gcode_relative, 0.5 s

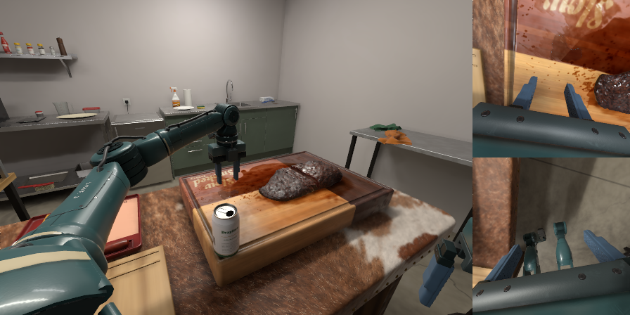R 389 -107 230, 0 0 -100, 0 -100 0, 110. L 534 420 185, 0 -1 -100, 89 -45 0, 49. Base. Camera 102 56 498, 73 56 -39, 61 -80 0

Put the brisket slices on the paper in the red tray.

M100 (base) 134.2 -68.1 0.0
